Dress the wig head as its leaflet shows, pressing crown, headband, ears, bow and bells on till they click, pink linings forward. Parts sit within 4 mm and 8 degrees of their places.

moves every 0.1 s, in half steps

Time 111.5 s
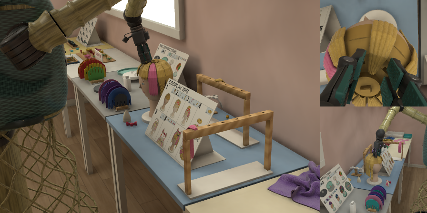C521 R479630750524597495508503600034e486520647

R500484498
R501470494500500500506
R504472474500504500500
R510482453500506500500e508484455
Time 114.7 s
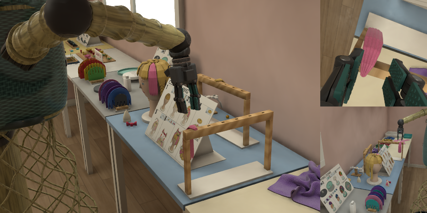C521 R523631574511597480589499545040e446535499

R523516423498512500500e470532468
R513512452
R507506478496504499500
R503502493498502499500
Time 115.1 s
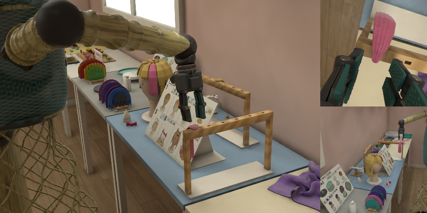C521 R525634564510597478591500540040e441540494

hold
hold
R500498502
hold
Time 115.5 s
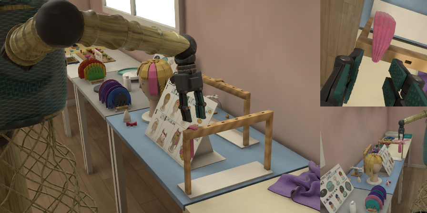C521 R525634564510597478591500541040e441540494

R501508504
R500524502
R500534502
R500534502
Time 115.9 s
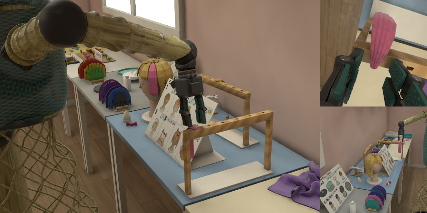C521 R526639565510597478591500541040e443541495

R500526502
R499512502
R499502502
hold
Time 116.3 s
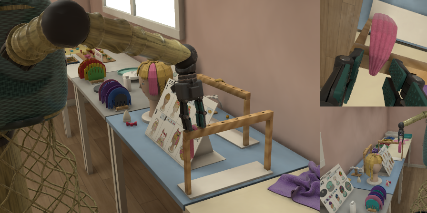C521 R526642565510597478591500541040e444541495

hold
R500498502500498500460
hold
hold
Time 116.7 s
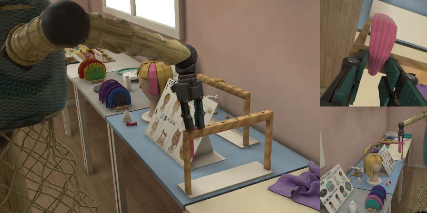C521 R526642565510597478591500541027e444541495

R498500500
hold
hold
R500478500e493502496
R498458500e486500491
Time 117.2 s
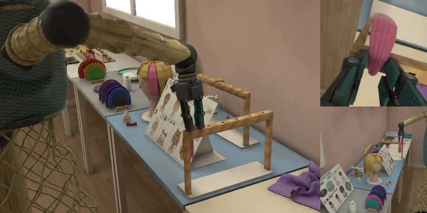C521 R526641565510597478591500541027e444541495

R495456505
R492468518
R486478544500496500500
R475482571500494500500
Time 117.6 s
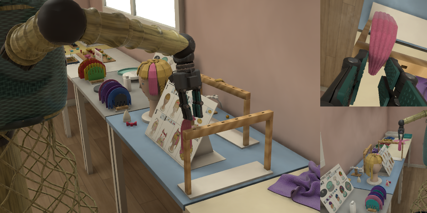C521 R524633569511597479591499542027e443538496

R464484594500494500500e539458542
R458482610500492502500e549458554
R457484617500492502500e553454560
R457486617502492501500e555454571
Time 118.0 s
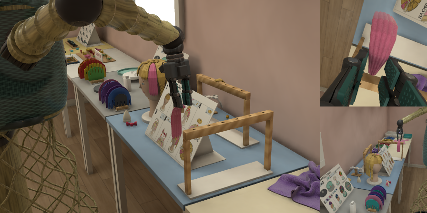C521 R516630591512597478588500547027e454528507

R457486617502492501500e554454576
R455486617502490501500e554454584
R458486619502490500500e553456588
R458486619502492500500e552462593
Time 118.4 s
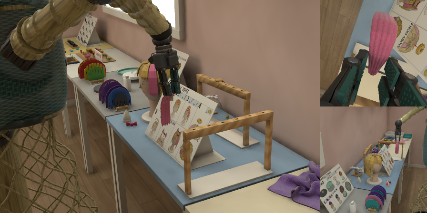C521 R507627616513597479585500553027e466518526

R457486617502492501500e549466595
R457486617502490501500e546468600
R457488615500490502500e544472601
R457486617500490502500e539474606
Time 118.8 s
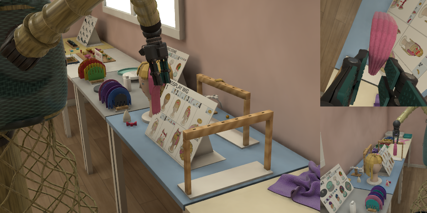C521 R499624638515597480581499558027e476510548

R458486619502488501500e533476609
R460486618502488501500e527478609
R459486616502486501500e523482608
R457484617502484500500e519486609
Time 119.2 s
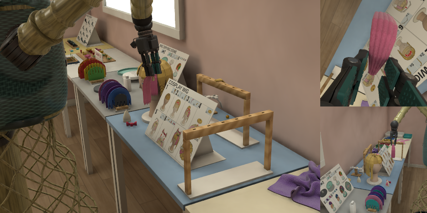C521 R489621666516597482575500566027e483505573

R459482616502482500500e514488606
R459480616502482501500e509490603
R457478615502482501500e505492600
R452476612502482501500e498494599
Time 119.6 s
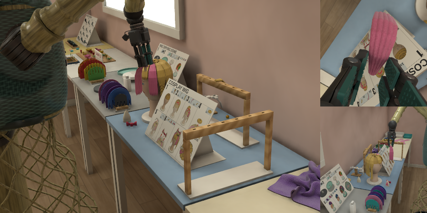C521 R480617691518597484566500575027e485502596

R450476610502486501500e494496598
R448476611502492501500e490496599
R450480612502494501500e489498601
R456484613e485504602
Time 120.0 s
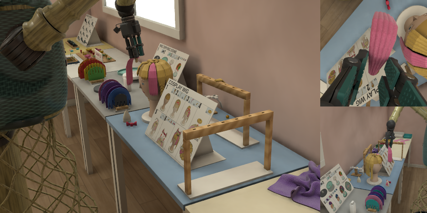C521 R469612715518597486560500580027e483502619

R468488618502498501500e485512602
R483496621502498501500e485522602
R509508617e490532597
R532520610502498500500e495542585
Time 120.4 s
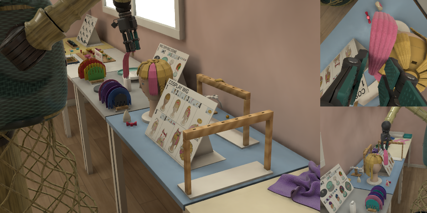C521 R465612741517598486559501581027e479506641

R548528594e502548569
R554534572e506546552
R548532540504500499500e509536529
R538528514e510524508
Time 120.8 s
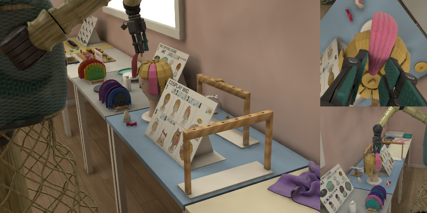C521 R475618756517598487558501581027e480516654

R530524495e511516495
R524520488e510510491
R515512492e507506494
hold
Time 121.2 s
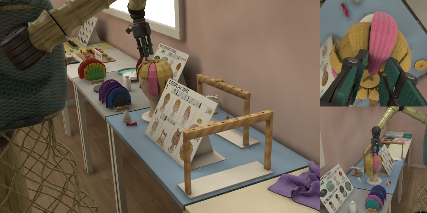C521 R480623755517598488558500581027e482518652

R500500500
R500500498
R501500498500500498500
R503500497499500496500
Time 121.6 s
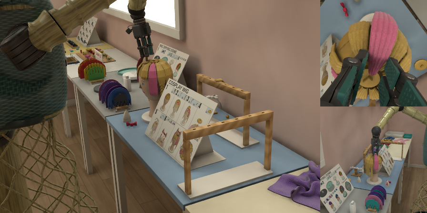C521 R480623755518598488558500581027e482518652

R505502495497500495500
R505506495
R501510498500500498500
R500512500
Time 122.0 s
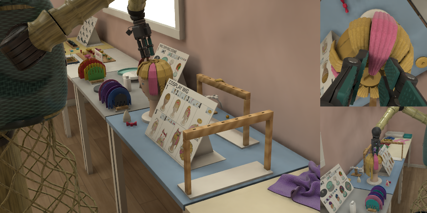C521 R481624754520597487558499581027e481518653

R500512500
R500510500
R500510500
R500510500500500500510
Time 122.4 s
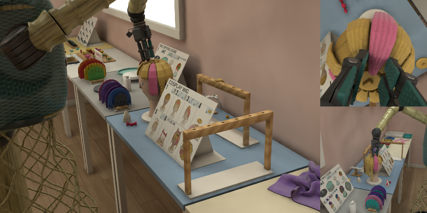C521 R481627754520597487558499581027e482518654

R500508500500500500507
hold
hold
hold
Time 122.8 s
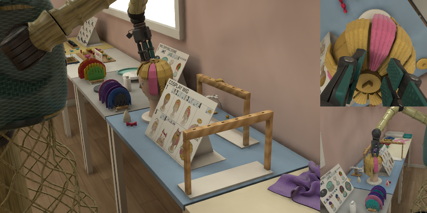C521 R481628754520597487558499581034e482519655

hold
R501482498e502496491
R507462494500506500506e500486484
R528450481500522500500e500478475
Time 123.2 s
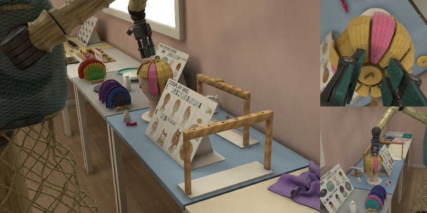C521 R483622753520597486561499579039e482518653

R552450466500538500500e502476465
R571452451500550500500e506478455
R583456442498558500500e510482453
R589464440498562500500e512488454
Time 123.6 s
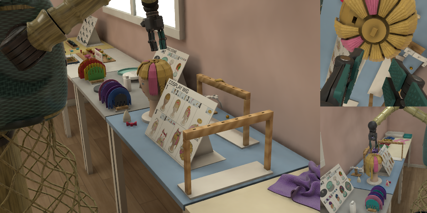C521 R498612742513597479587499550040e483513643

R591476440498562500500e514496456
R592490438500562500500e517504457
R590504438500560500500e518510461
R582510444498554500500e518514469
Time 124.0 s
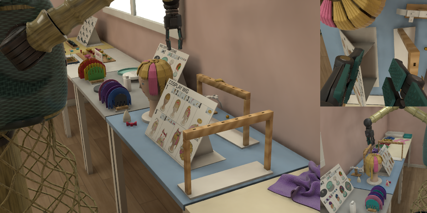C521 R518611729502597476600499506040e487513634

R571514451499548502500
R569518453500548500500
R574524448500552500500
R582528444500556500500e522532472
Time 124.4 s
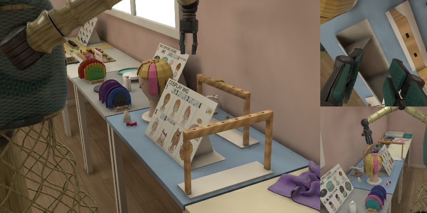C521 R531615719494597477596500473040e491517629

R585538441500560500500e526540471
R586546439500560500500e527544473
R588546438500560500500e525544474
R583550442500558500500e524546478
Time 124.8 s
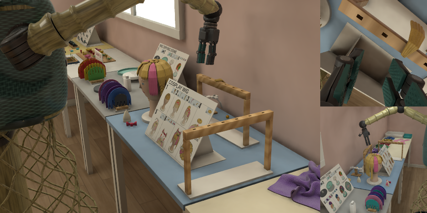C521 R553625704482597483571501429040e496527623

R576550446500554498500e522544480
R555544461500538498500e517538486
R534532478500522498500
R514516491500510498500
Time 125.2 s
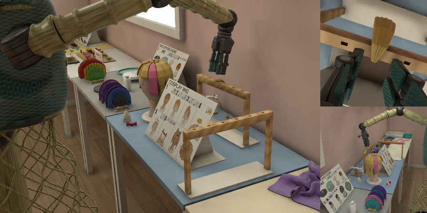C521 R563634696479597488550500414040e500536620

hold
R498498500
R500498498500500500500
R500502500
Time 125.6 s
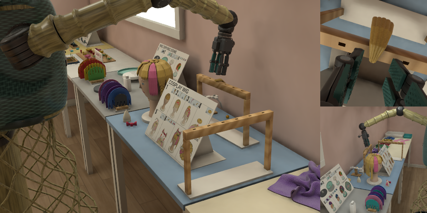C521 R563634696479597488550500413040e500536619

R499516502
R497528503
R496532501
R498530500
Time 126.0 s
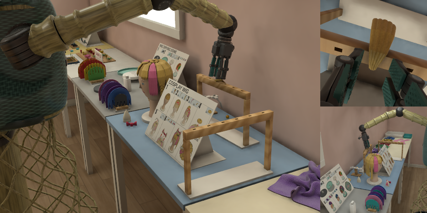C521 R563640696479597488550500413040e501538620

R500520500
R500508500
hold
R498500500500500500460
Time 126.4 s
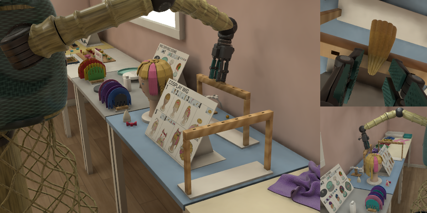C521 R563641696479597488550500413040e501540620

hold
hold
hold
hold
hold
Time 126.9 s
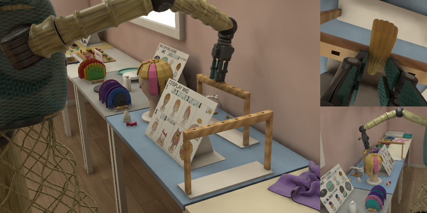C521 R563641696479597488550500413027e501540620

R500478500
R498456500500498500500e494478491
R497436505500490500500e492474492
R492430510500478498500
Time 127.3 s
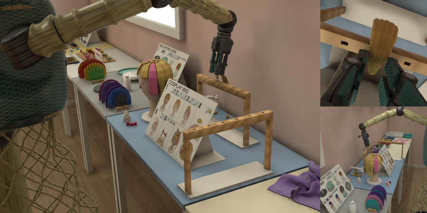C521 R563632697480597487554500416027e500536619

R481428517500462498500
R469430524500448500500
R457436526500442500500
R447444527500442500500e483458496
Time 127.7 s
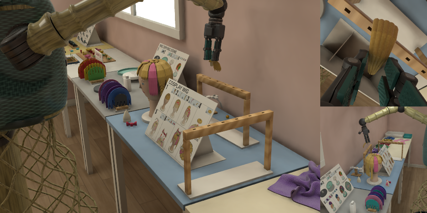C521 R557619701486597481579500439027e496526620

R438456525500442500500e483462490
R434464526502442500500
R432472524500442502500
R434474524500442502500
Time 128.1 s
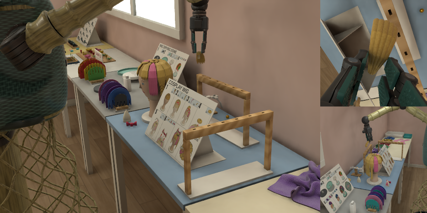C521 R541610707496597477599500484027e492517619

R434478524500440500500e489476488
R435482519500442500500
R435484519500442502500
R433486522500442502500
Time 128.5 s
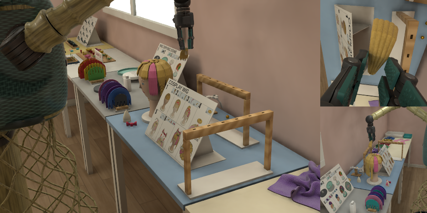C521 R527606712506597478596500528027e489511617

R427488523500442502500e491484490
R425488523500442502500e495488487
R425488521502442500500e493488489
R423490522502442500500e492486492
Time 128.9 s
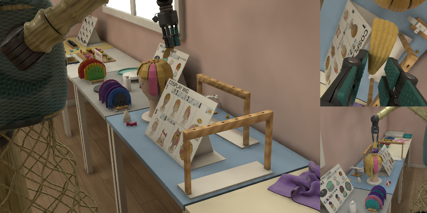C521 R511604717515597483574500567027e487507615

R417490523500442502500e493490497
R416492528500442502500e496494501
R418498529500442502500e497498505
R421502531500442500500e500502510
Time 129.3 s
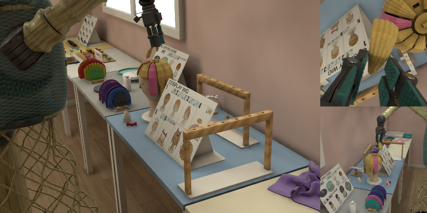C521 R493603723521597491539501592027e486505615

R426510534500442500500e504508516
R433518538500440502500e507516523
R442528544500440502500e513526528
R452538550500442502500e516536533
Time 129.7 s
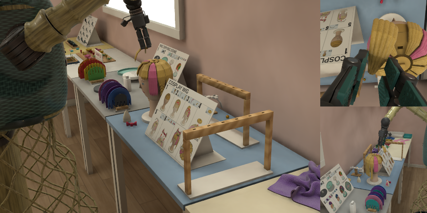C521 R479607732522598500494501600027e487508620

R465550551500442500500e519544539
R475556553502446500500e519550539
R491548543502462501500e517544531
R507540531502478501500e513536522
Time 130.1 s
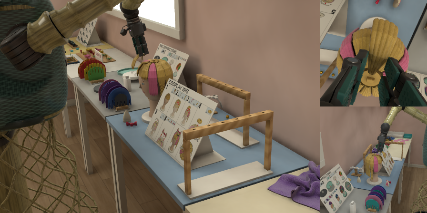C521 R476618742520598507461502592027e491518628

R519530518e511526512
R519524510500498500500e507520511
R513512505
hold
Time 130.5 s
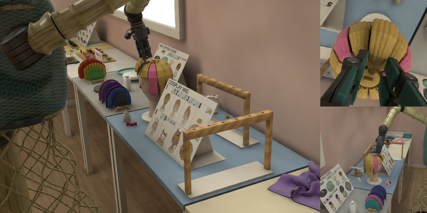C521 R479623744520598507459501591027e492523631

hold
hold
hold
R503502503501496496500
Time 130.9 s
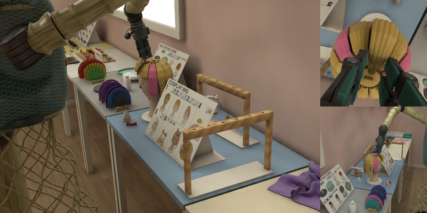C521 R479623744520598508459501591027e492522631

R505504505503494493500
R505506503501494494500
R504508501
R500512502
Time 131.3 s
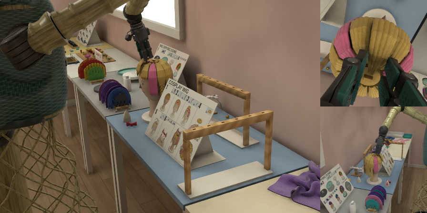C521 R480624745523597509456503590027e492522631

R500512500
R500510500
R500510500
R500512500
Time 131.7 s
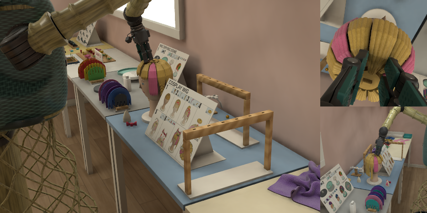C521 R480626745523597509456502590027e492523632

R500512500500500500510e506512499
R498506500500500500507
hold
hold
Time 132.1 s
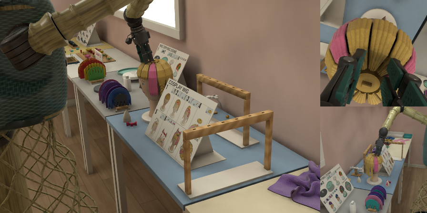C521 R480628745523597509456502590034e493524632

hold
hold
R500484500
R500468500
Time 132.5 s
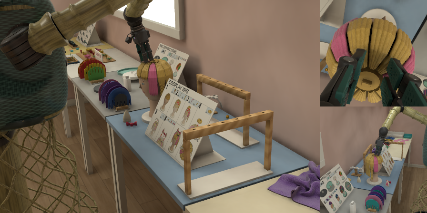C521 R480626745523597509456502590034e492524632

R500462498
R500468498
R500482500e499496496
hold
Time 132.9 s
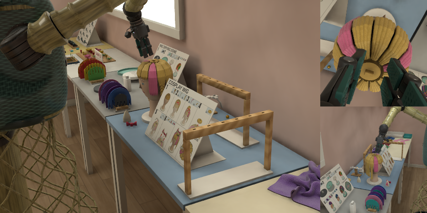C521 R480620745523597509456502590034e491520630

hold
hold
hold
B503500509
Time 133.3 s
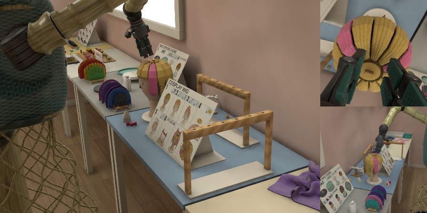C521 R480620745523597509456502590034e491520630

B506500525
R501502506 B510500541
B514501554
R497500505 B516501563
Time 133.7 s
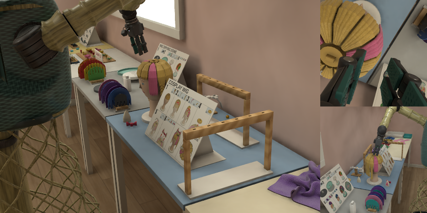C521 R472620760522597512446502584034e497521648

R498500502 B516501565
B515501562
B514501555
B511501544
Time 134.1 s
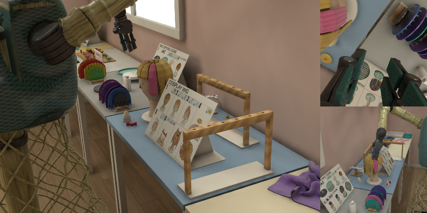C521 R455620785519597515430503571034e501520678

B507500527
R500498496
R501496492
R501498494
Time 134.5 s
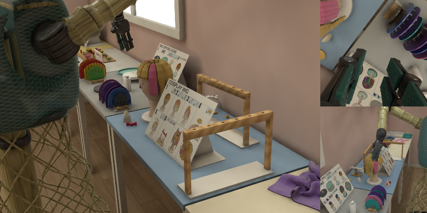C521 R452620788519597516428502569034e502520685

hold
hold
hold
hold
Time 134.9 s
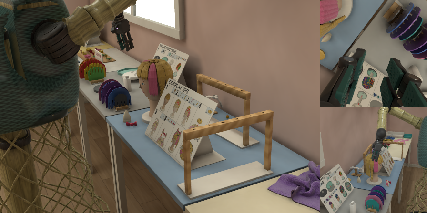C521 R452620788519597516428502569034e502520685

hold
hold
hold
R508498501500506500496
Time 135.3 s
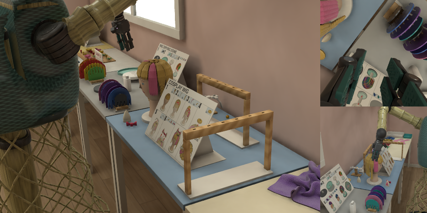C521 R452620788519597516428502570034e502520685

R522500501500512500500
R546516504500526500500
R569536508498540502500e510520503
R585552510498552502500e513534508
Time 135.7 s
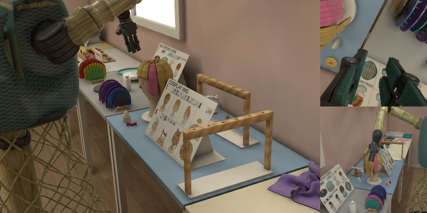C521 R461624789521597512442503582030e503522685

R592560509500558502500e513536510
R590560509500560502500e511536511
R586556506500560502500e510538513
R582556508500560500500e508540515
